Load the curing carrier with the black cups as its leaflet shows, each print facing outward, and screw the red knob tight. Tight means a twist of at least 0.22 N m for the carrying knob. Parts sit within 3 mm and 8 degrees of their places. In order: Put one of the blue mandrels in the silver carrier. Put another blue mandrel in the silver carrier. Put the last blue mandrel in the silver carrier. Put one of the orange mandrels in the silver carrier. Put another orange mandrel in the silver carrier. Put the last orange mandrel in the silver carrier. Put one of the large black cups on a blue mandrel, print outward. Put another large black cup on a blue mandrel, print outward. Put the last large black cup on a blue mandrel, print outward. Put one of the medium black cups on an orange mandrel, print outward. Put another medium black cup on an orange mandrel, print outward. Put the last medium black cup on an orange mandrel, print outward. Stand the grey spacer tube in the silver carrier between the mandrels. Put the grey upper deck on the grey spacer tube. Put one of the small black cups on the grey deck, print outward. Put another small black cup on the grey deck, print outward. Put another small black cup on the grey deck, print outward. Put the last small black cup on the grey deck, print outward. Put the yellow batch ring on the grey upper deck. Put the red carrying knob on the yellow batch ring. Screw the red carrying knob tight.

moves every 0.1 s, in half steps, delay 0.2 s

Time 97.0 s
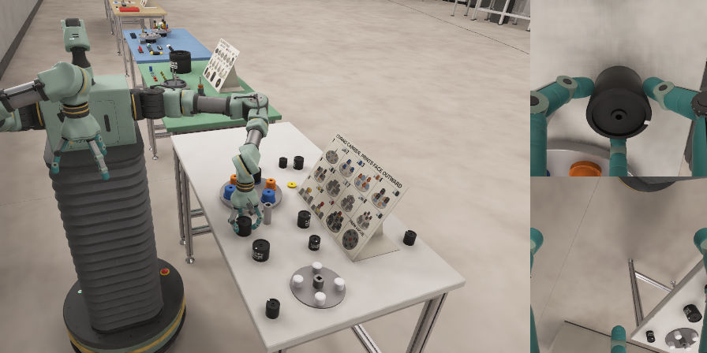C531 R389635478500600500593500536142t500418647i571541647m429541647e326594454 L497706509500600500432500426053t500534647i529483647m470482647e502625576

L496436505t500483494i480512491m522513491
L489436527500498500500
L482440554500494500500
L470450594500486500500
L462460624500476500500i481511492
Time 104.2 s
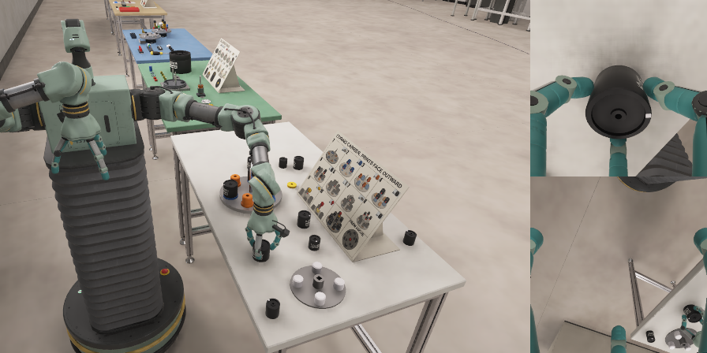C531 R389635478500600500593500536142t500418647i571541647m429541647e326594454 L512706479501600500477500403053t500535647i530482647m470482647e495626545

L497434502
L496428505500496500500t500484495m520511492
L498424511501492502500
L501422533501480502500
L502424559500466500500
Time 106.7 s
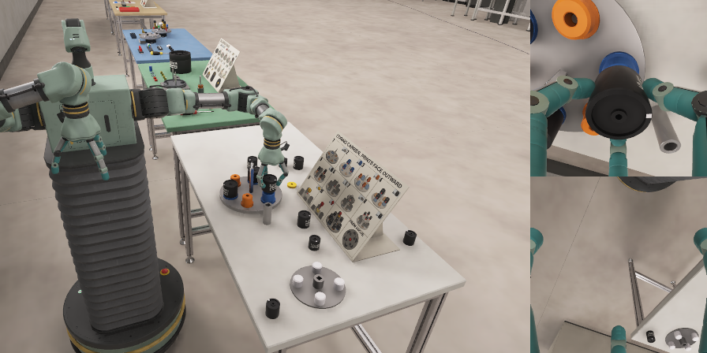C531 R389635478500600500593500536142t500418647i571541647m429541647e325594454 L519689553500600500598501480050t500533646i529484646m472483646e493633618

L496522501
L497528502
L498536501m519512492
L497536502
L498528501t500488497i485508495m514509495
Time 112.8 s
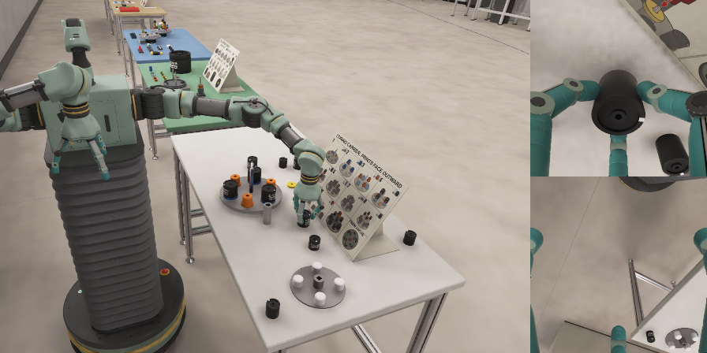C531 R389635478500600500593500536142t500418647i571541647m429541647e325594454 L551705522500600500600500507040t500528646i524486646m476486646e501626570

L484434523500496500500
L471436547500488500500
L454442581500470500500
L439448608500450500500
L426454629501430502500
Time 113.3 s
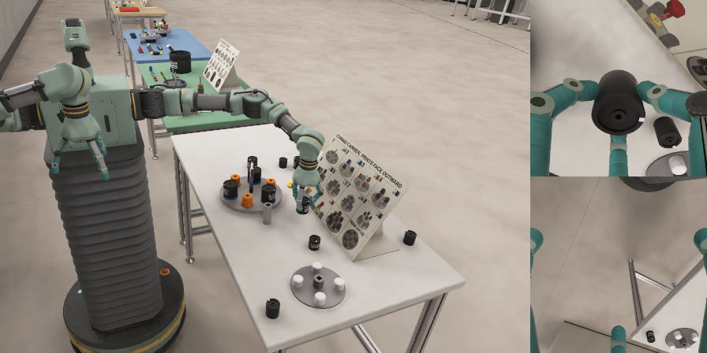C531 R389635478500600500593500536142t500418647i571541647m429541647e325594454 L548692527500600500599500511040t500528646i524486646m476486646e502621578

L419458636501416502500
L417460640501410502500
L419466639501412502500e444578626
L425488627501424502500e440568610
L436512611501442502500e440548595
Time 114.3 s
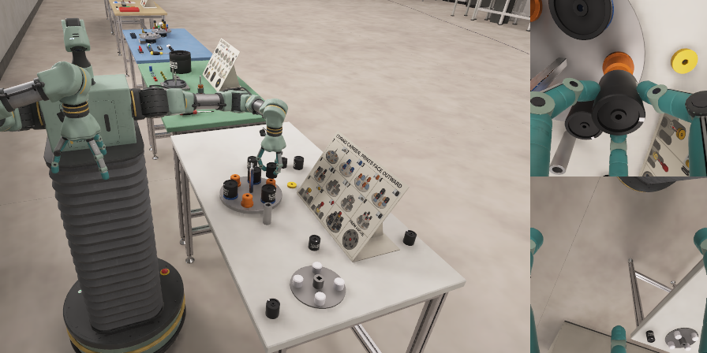C531 R389635478500600500593500536142t500418647i571541647m429541647e325594454 L522687573501600500552499585040t500528646i524486646m476486646e484640631

hold
hold
L498506504
L501516504499500498500
L499524503
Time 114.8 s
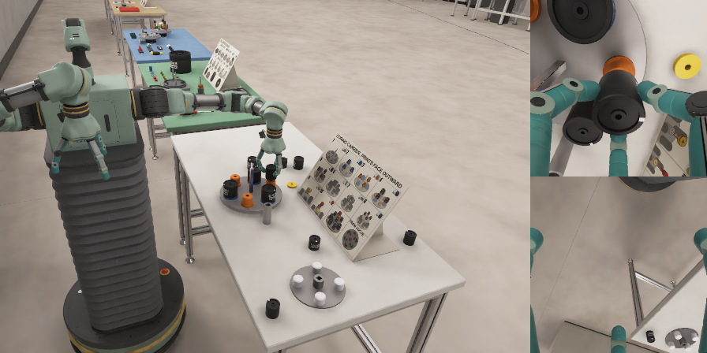C531 R389635478500600500593500537142t500418647i571541647m429541647e325594454 L521689574500600500551500586040t500528646i524486646m476486646e483640632

L499524503499500498500
L497530502
L497536502
L497536502
L497530502t500489496i486509494m515509493
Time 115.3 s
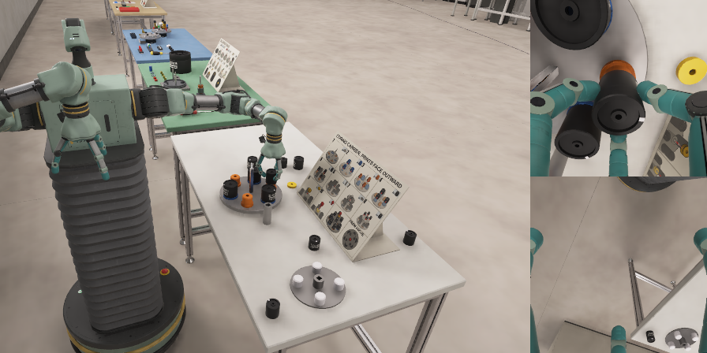C531 R389635478500600500593500536142t500418647i571541647m429541647e325594454 L522695574501600500551500586040t500528646i524486646m476486646e482642633

Lt500496499i495503498m505503498
Lt500501500i501500500m499500500
Lt500502500i502499500m498499500
Lt500503500i503499500m498499500
Lt500504500i503498500m497498500
L498498501
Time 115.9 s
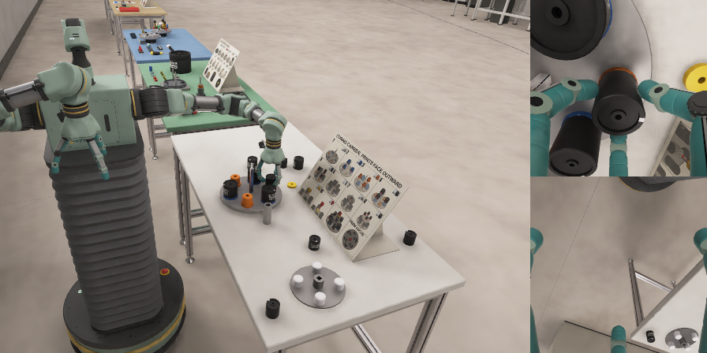C531 R389635478500600500593500536142t500418647i571541647m429541647e325594454 L522700574501600500551500586045t500530646i526485646m474485647e482644633

Lm497498500
Lt500501500i501499500m498499500
Lt500501500i501500500
Lt500501500i501500500
Lt500501500
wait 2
L497480499
L497464502t500503500i503498500m498499500
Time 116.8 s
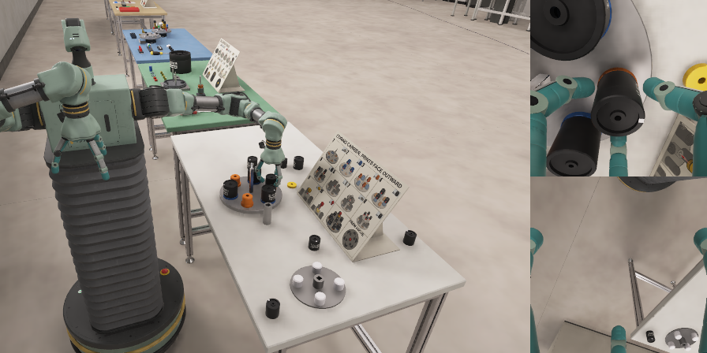C531 R389635478500600500593500536142t500418647i571541647m429541647e325594454 L522700574501600500551500586053t500534646i529483646m470482647e482644633

L496448505
L491444516500502500500m498499500e499486506
L479452544500508500500e481494525
L466468577500516500500e454502554
L453486611500530500500e427498580
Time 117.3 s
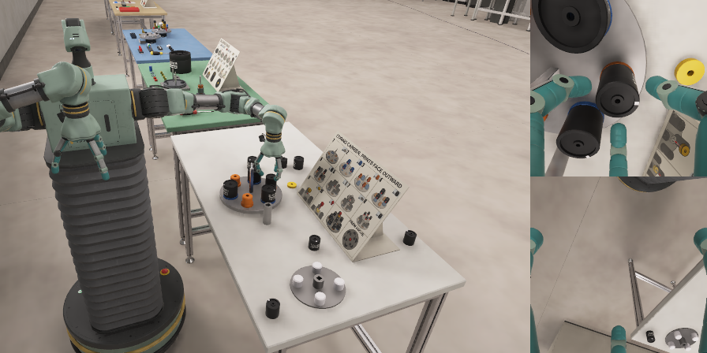C531 R389635478500600500593500536142t500418647i571541647m429541647e325594454 L521692575501600500552500585059t500537646i532481646m468481647e482642634

L445496631501542502500e409494590
L440502642501550502500e394486593
L441506643500552500500e388482585
L444512634502548499500e389486572
L450518617502538499500
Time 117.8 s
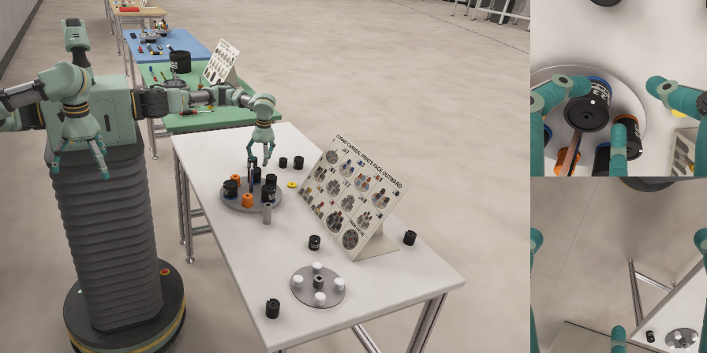C531 R389635478500600500593500536142t500418647i571541647m429541647e325594454 L511690601500600499573500568059t500537646i532481646m468481647e465641650

L463526587500524500500
L474530554501512502500
L487522526
hold
hold
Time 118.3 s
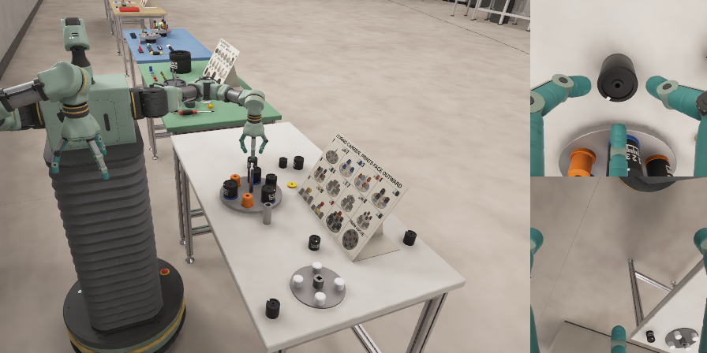C531 R389635478500600500593500536142t500418647i571541647m429541647e326594454 L502696622500600499587500550059t500537646i532481646m468481647e445640662

hold
hold
L498508501499500498500
L498522501
L498536501
L498542501t500498500i498501500m502501500
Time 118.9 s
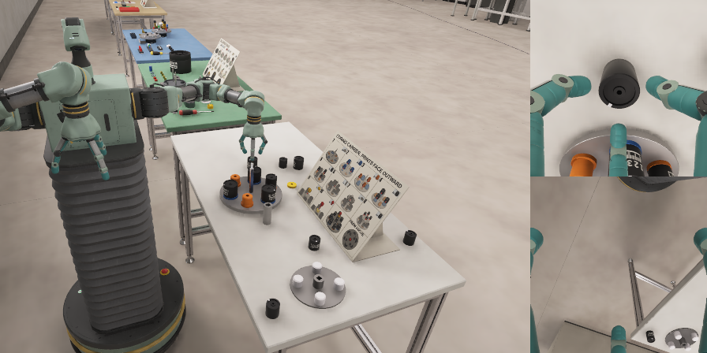C531 R389635478500600500593500536142t500418647i571541647m429541647e326594454 L502697622500600500587500550059t500537646i532481646m468481647e444640663

L498538501t500496499i495503499m506503498e505510497
L498528501t500497500i498501500m503502500e506500498
L498514501t500496500i497502500m504502500e504498499
Lt500497501i497502501m503502501
Lt500496501
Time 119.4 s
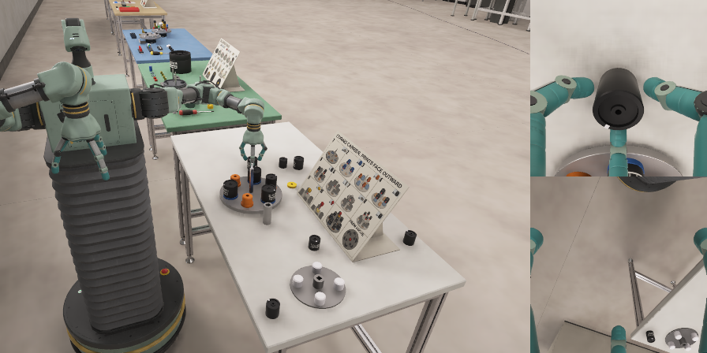C531 R389635478500600500593500536142t500418647i571541647m429541647e326595454 L502705622500600500587500550052t500534646i529483646m471483646e443643662

L497498502t500496500i497502500m504503500
Lt500495500i496503500m504503500
Lt500495500i496503500m502501500
Lt500497499i496502499m504502499
Lt500491496i488507495m512507495
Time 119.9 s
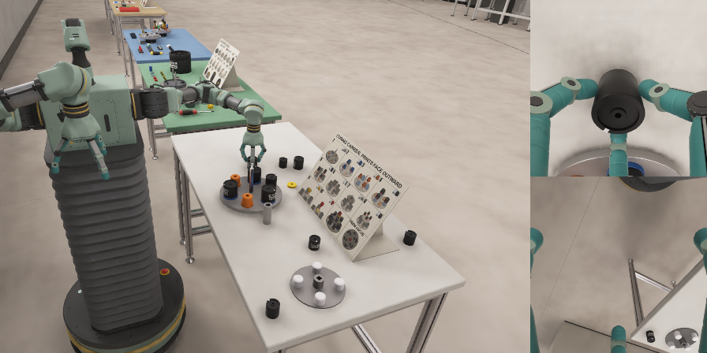C531 R389635478500600500593500536142t500418647i571541647m429541647e326594454 L502706623500600500587500550043t500529647i526485647m475486647e443643662

Lt500488495i485508493m516509493
L497496499t500488495i485509493m516510492
L497482499t500487495i483510493m518511492
L498464501t500485494i481510491m519511490
L498448501t500484494i480511491m520512490
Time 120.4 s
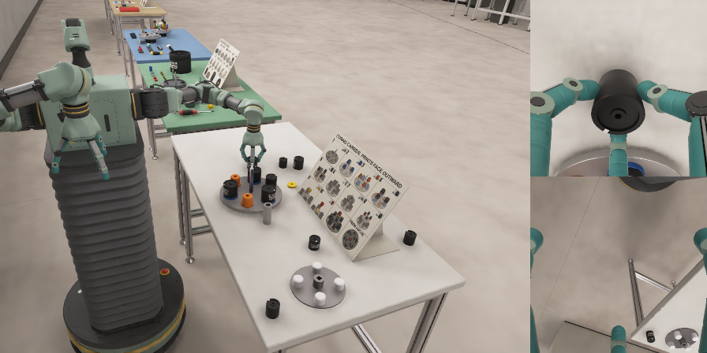C531 R389635478500600500593500536142t500418647i571541647m429541647e326594454 L502706622500600500587500550040t500528646i525486646m476486646e443643662

L496440498
L491436484
L488436465e519472496
L479438432500496500500e536486485
L471442403500492500500
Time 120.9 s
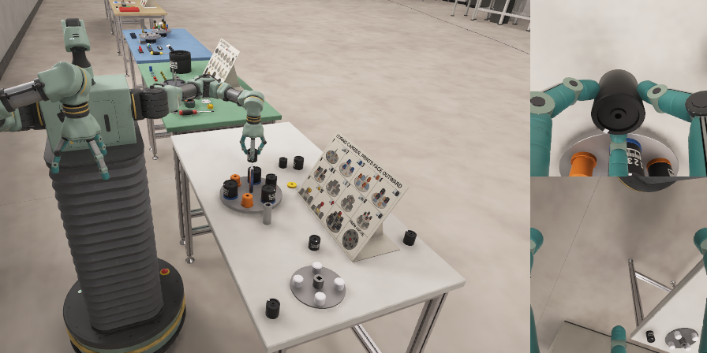C531 R389635478500600500593500536142t500418647i571541647m429541647e326594454 L501695621501600500587500550040t500528646i525486646m476486646e444637663

L464442379500486500500
L461446366500480500500
L461446359498478501500e605504434
L464444357498476501500e618504413
L471444357498474501500e624498394
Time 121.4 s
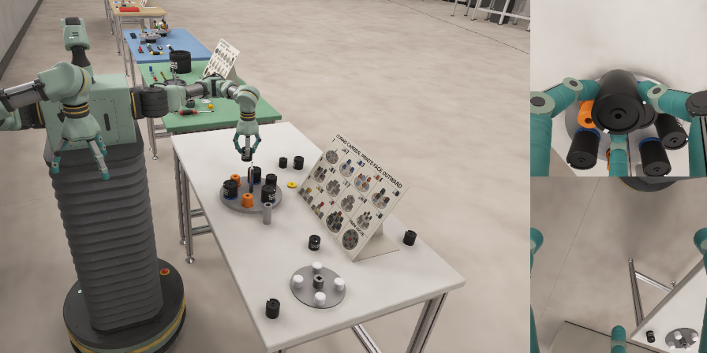C531 R389635478500600500593500536142t500418647i571541647m429541647e326594454 L495682597501600500582499558040t500528646i525486646m476486646e456634657

L482442354500474500500e625484379
L499444355500474500500e618474365
L516452358498476501500e602468363
L530486372498476501500
L537530392498480501500
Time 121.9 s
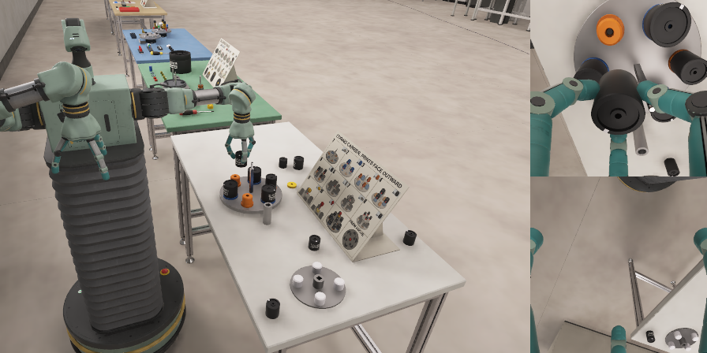C531 R389635478500600500593500536142t500418647i571541647m429541647e326594454 L492671564501600500569499572040t500528646i525486646m476486646e483633634

L531570425500484500500
L519594457499490498500
L509588484497494499500
L501568497
L498538501
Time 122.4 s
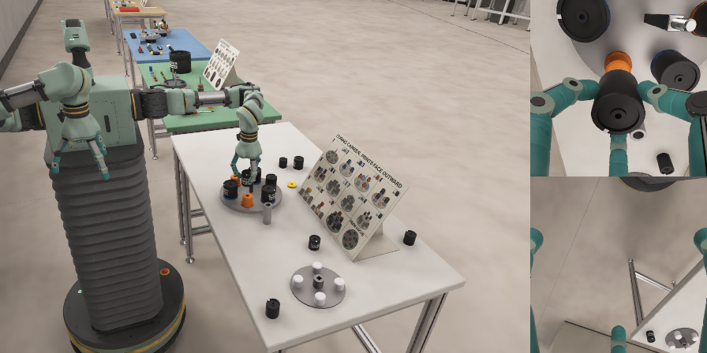C531 R389635478500600500593500536142t500418647i571541647m429541647e326594454 L499682545500600501559499581040t500528646i525486646m476486646e494628615

L497516502
hold
hold
hold
L498506504502498499500
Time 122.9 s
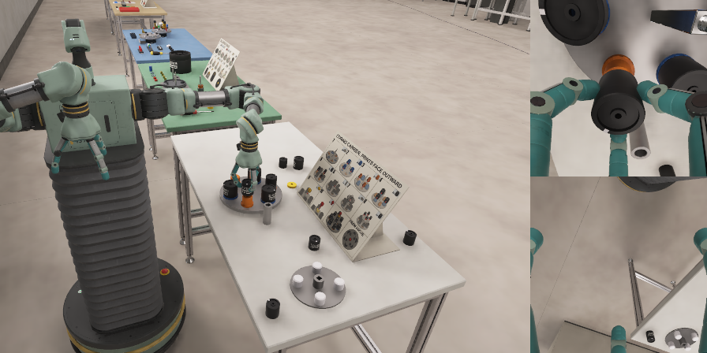C531 R389635478500600500593500536142t500418647i571541647m429541647e325594454 L499689544500600500558500581040t500528646i525486646m476486646e494629615

L498516504502496499500
L497522502
L497524502
L498530501
L498536501i479510491m519512491
L497536502
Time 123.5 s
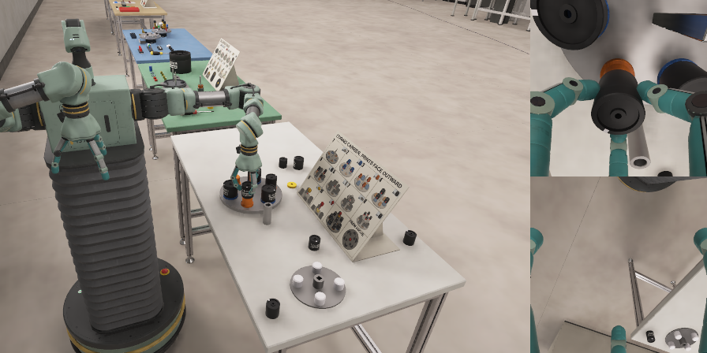C531 R389635478500600500593500536142t500418647i571541647m429541647e325594454 L499693545500600501557499582040t500528646i525486646m476486646e494629615

L497528502t500488496i484508494m514509494
Lt500496498i495503498m505503498
L498504501t500501500i501500500m500499500
Lt500502500i502499500m499499500
Lt500503500i503499500m498498500
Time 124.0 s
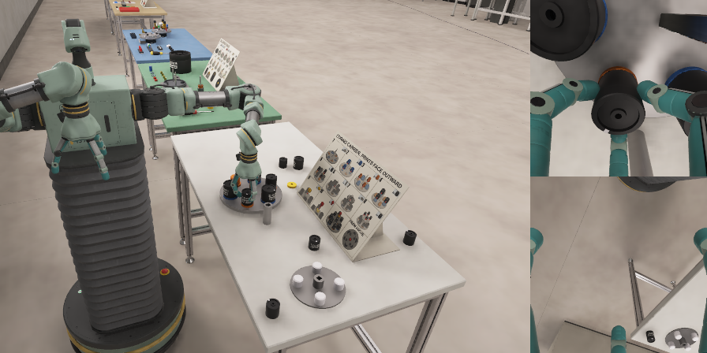C531 R389635478500600500593500536142t500418647i571541647m429541647e325594454 L499700545500600501557499582041t500528646i525485646m476486646e495629614

Lt500504500i503498500m497498500
Li503499500m497498500
Li502499500m497499500
Lt500501500m498499500
Lt500501500
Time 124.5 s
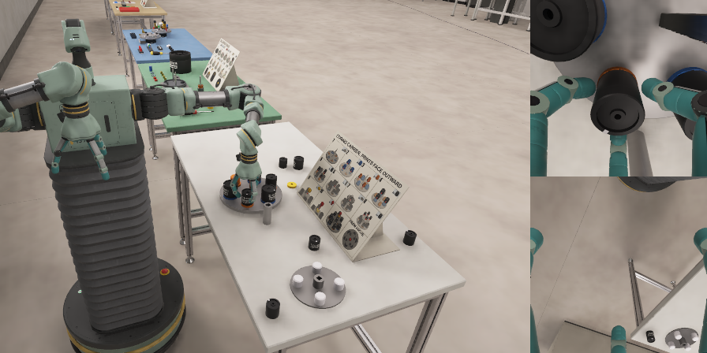C531 R389635478500600500593500536142t500418647i571541647m429541647e326594454 L499700545500600501557499582051t500534646i529483646m472483646e495629614

hold
hold
Lm499500500
hold
hold
L497498499
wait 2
L498496501
hold
L498494501
L498482501
L498466501t500503500i503498500m498498500
L499448503
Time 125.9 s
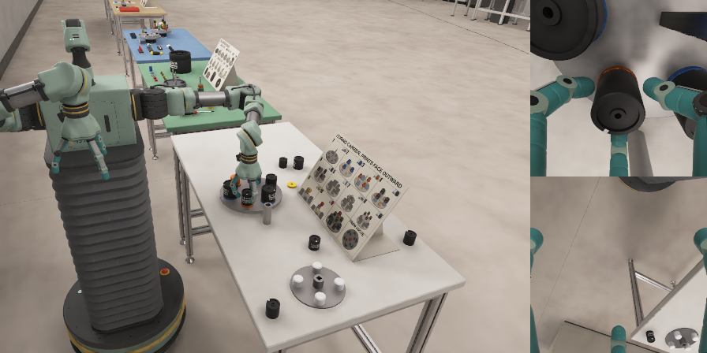C531 R389635478500600500593500536142t500418647i571541647m429541647e325594454 L499700545500600501557499582053t500534646i530483646m470483646e495629614

L507442507
L535450522500502500500e491506516
L567464541500504500500e487510526
L599482558500510500500
L617492570500518500500
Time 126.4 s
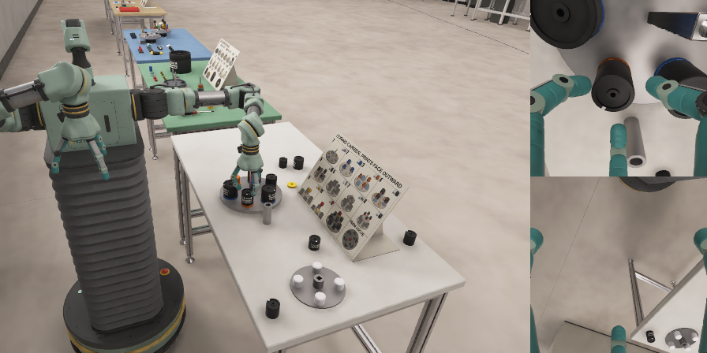C531 R389635478500600500593500536142t500418647i571541647m429541647e325594454 L502691546500600500557499582059t500537646i533481647m468481646e494629616

L627500577500524500500
L627500585500530500500
L619500595499532498500e496500508
L611500608501534497500e497502507
L597500622501534497500
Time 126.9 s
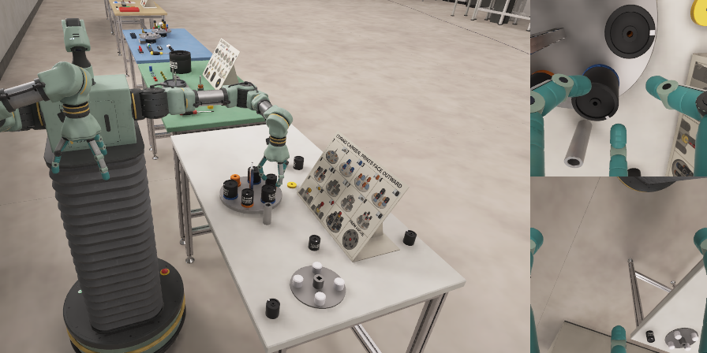C531 R389635478500600500593500536142t500418647i571541647m429541647e326594454 L527689561499600500568501573059t500537646i533481647m468481646e491629622

L581502634501534497500
L560502643501534497500
L543502650501534497500
L530500652502532499500e480496531
L521500653502528499500e481500528
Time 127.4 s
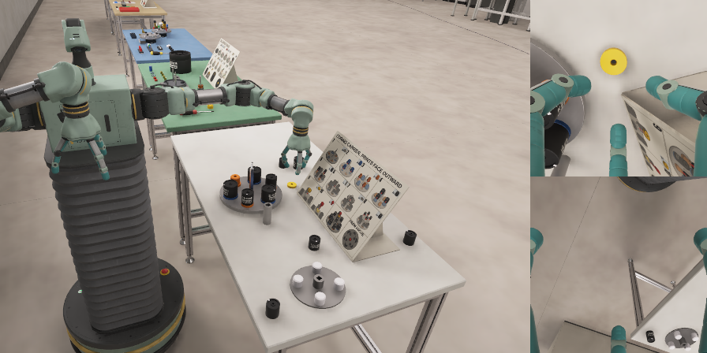C531 R389635478500600500593500536142t500418647i571541647m429541647e325594454 L548690588499600499584501554059t500537646i533481647m468481646e488629626

L516506642502522499500e487504519
L513514627501516497500
L509524594
L505526560
L501518526
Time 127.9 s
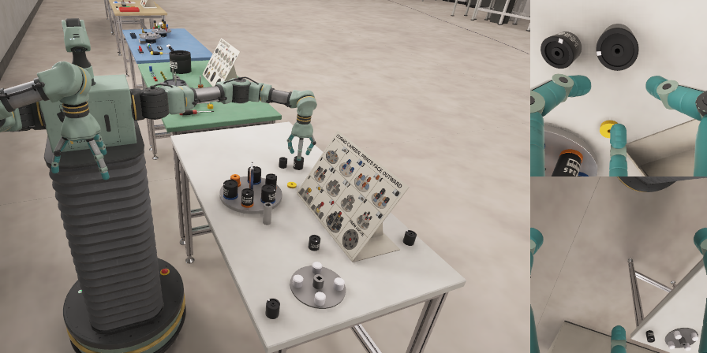C531 R389635478500600500593500536142t500418647i571541647m429541647e325594454 L554692620499600500593501536059t500537646i533481647m468481646e484629633

hold
L497500502
hold
hold
hold
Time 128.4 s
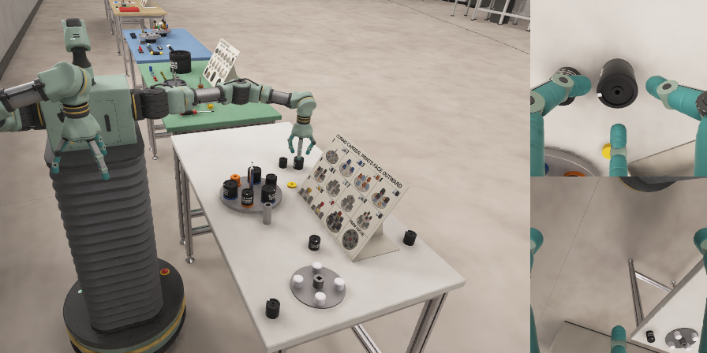C531 R389635478500600500593500536142t500418647i571541647m429541647e325594454 L555696627500600500594500534059t500537646i533481647m468481646e484630633

hold
L497508499501500502500
L497522499
L497534499
L496540501t500498500i498501500m502501500
L496536501t500496499i494503499m505503499
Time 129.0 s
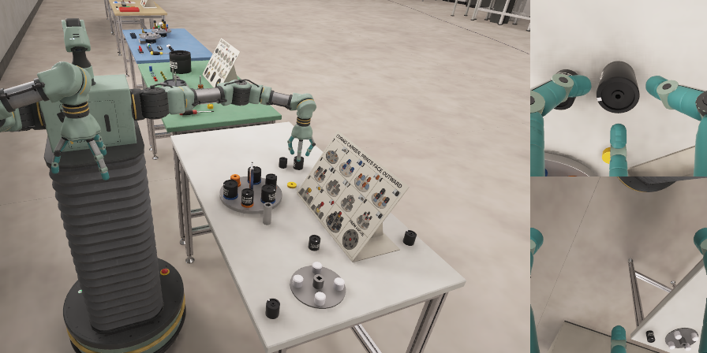C531 R389635478500600500593500536142t500418647i571541647m429541647e325594454 L555699627499600500594500534059t500537646i533481647m468481646e485631632

L496528501t500497500i497501500m502502500
Lt500496500i496502500m504502500
L496504501t500497501i497502501m503502501
Lt500496500i496502500m504502500
Lt500496500i496503500m504502500
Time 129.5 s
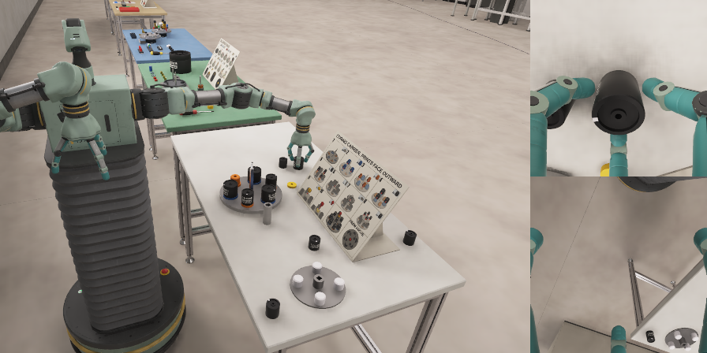C531 R389635478500600500593500536142t500418647i571541647m429541647e325594454 L554706627499600500594500535050t500533646i528483646m471483646e485634631

Lt500495500i496503500m504503500
Li499501500m501501500
Lt500495498i493504497m507504497
Lt500489495i485509493m515509493
Lt500484493i479512489m521512489
L497494499m520511491
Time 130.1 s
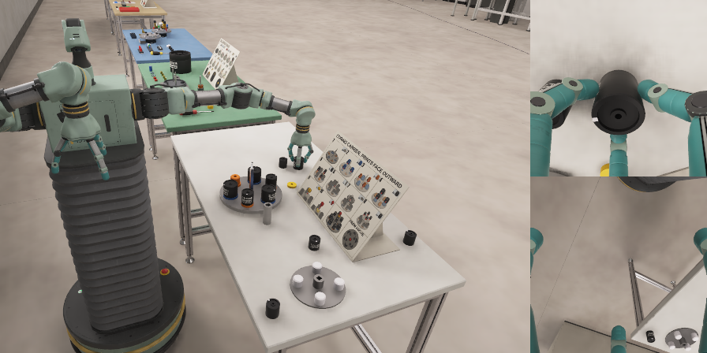C531 R389635478500600500593500536142t500418647i571541647m429541647e325594454 L554706627500600500594500534043t500529647i525485647m475485647e485634631

L497480499i480511491
L496462501
L496446501
L493438500e499482506
L478438489500502500500
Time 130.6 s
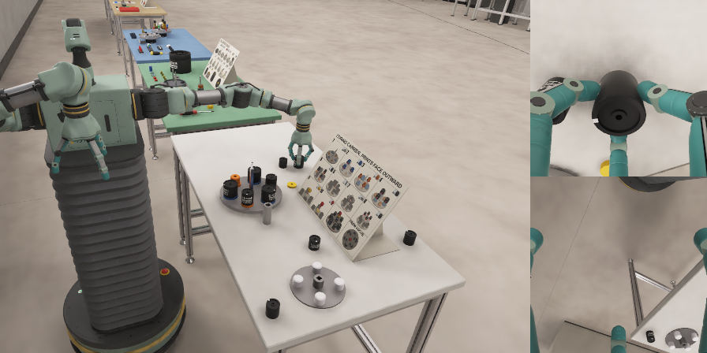C531 R389635478500600500593500536142t500418647i571541647m429541647e325594454 L555704627500600500594500535040t500528646i524486646m476486646e485633631

L458442475500504500500
L430450456500510500500
L409458439500516500500e446492559
L386464423498526501500
L375468414498534501500
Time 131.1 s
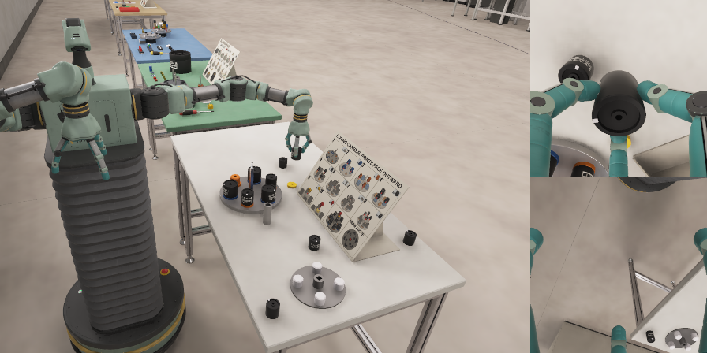C531 R389635478500600500593500536142t500418647i571541647m429541647e325594454 L549692623500600501595500532040t500528646i524486646m476486646e480628638

L368470412498540501500e457492540
L367472410498542501500e468496527
L364472409499544503500e478498520
L366472408499544503500e490498510
L367474410499542503500e503500501
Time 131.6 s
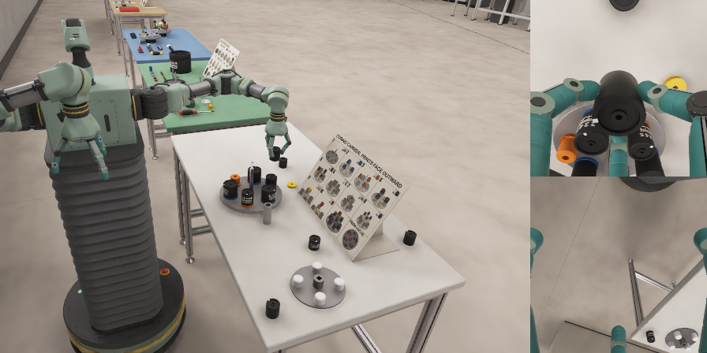C531 R389635478500600500593500536142t500418647i571541647m429541647e325594454 L523685605501600501600499507040t500528646i524486646m476486646e468626650

L369478413499540503500
L381498420498532501500
L397522433499524503500
L431540453
L460546474498506504500e516526484
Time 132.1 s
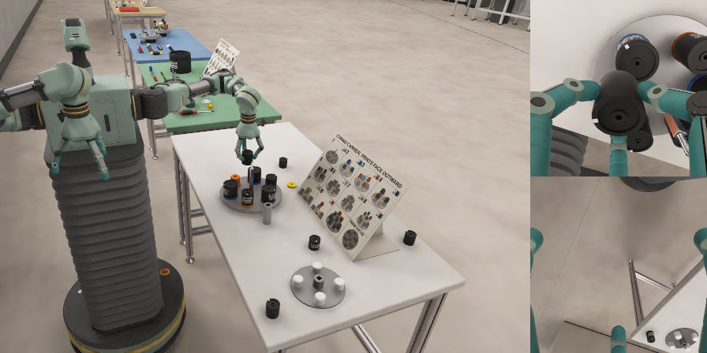C531 R389635478500600500593500536142t500418647i571541647m429541647e326594454 L494681585501600501597499477040t500528646i524486646m476486646e468626650

L483532490
hold
hold
hold
L497508502499500498500
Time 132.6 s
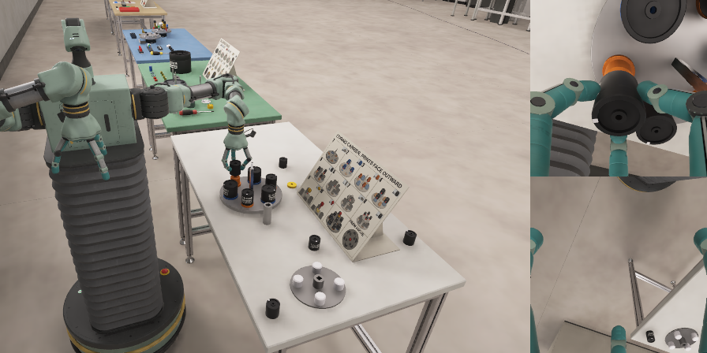C531 R389635478500600500593500537142t500418647i571541647m429541647e326594454 L485689579499600501596501471040t500528646i524486646m476486646e471630647

L497518502499500496500
L497524502
L498524501
L498530501
L498538501
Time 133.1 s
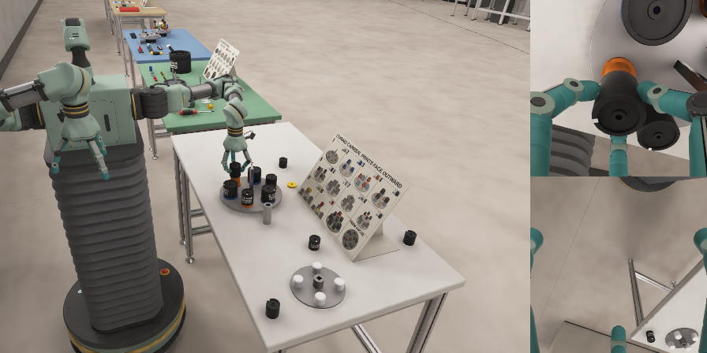C531 R389635478500600500593500536142t500418647i571541647m429541647e326594454 L485691579501600500596499471040t500528646i524486646m476486646e470631648

L496536501
L498530501t500489496i485508494m515508494
L497516502t500496499i495503499m505503499
Lt500501500i501500500m499500500
Lt500502500i502499500m498499500
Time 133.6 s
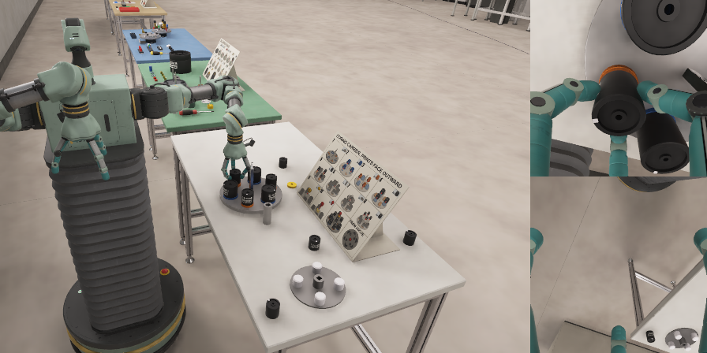C531 R389635478500600500593500536142t500418647i571541647m429541647e326594454 L485699579501600500596499471040t500528646i524486646m476486646e471632647

Lt500503500i502498500m497498500
Lt500503500i503498500m497498500
hold
Lt500502500m498499500
Lt500502500i502499500
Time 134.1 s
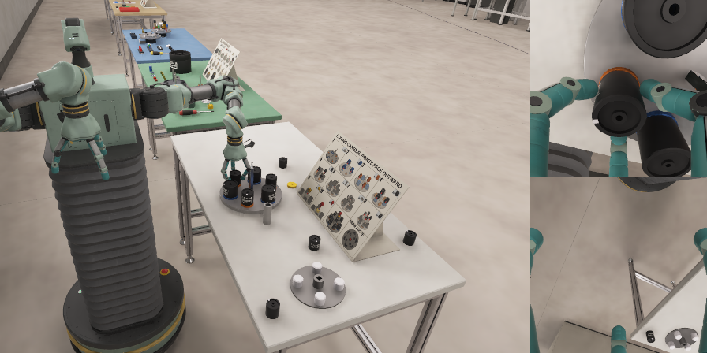C531 R389635478500600500593500536142t500418647i571541647m429541647e326594454 L485700579501600500596499471047t500532646i527484646m472484646e470632647

Lm499499500
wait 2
L498482501e502504496
L498464501t500497500i497502500m503502500
L497442499t500496500i496502500
L498424497m504502500
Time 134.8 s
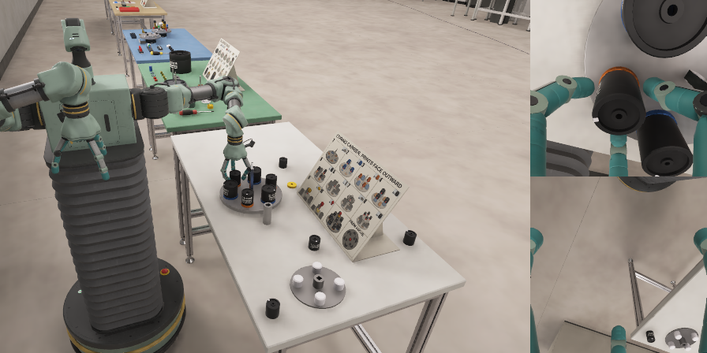C531 R389635478500600500593500536142t500418647i571541647m429541647e326594454 L485699579501600500596499471053t500535646i530483646m470483646e470632647

L500406490t500499500
L502396474499500503500t500493498i491505497m509505497e530476477
L507406444t500498499i497502499m503502499e559482442
L513430410t500492498i490506497m509506497e585488409
L523472382t500502502i504498502m496498502
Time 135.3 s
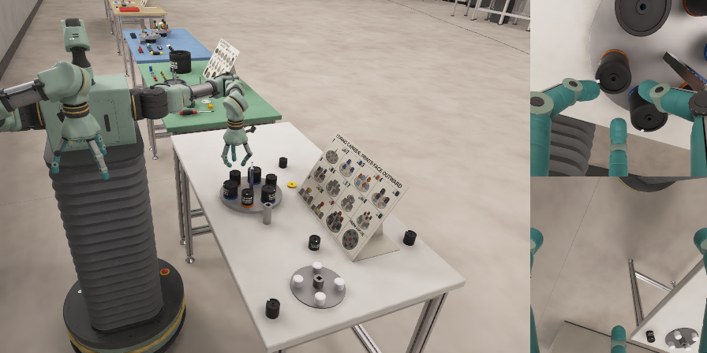C531 R389635478500600500593500536142t500418647i571541647m429541647e326594454 L486681576501600500596499471038t500528645i523487645m477487645e472628646

L530508367t500503502
L547528368
L563536373
L580538384
L588540392
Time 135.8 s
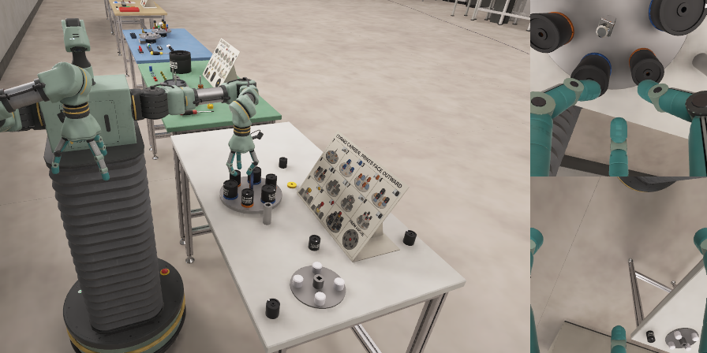C531 R389635478500600500593500536142t500418647i571541647m429541647e326594454 L493679550499600500596501471042t500529647i525486646m475486646e491626622

L590538406
L587532418
L570522439
L550514460
L526506482
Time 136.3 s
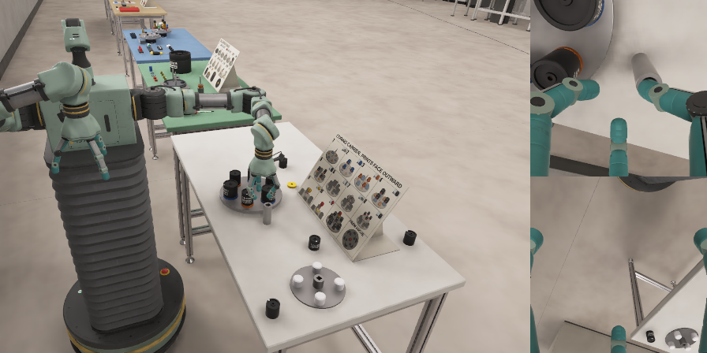C531 R389635478500600500593500536142t500418647i571541647m429541647e326594454 L513687527499600500596501471043t500530647i525485647m475486647e500626598

L510500493
hold
hold
hold
L498508501
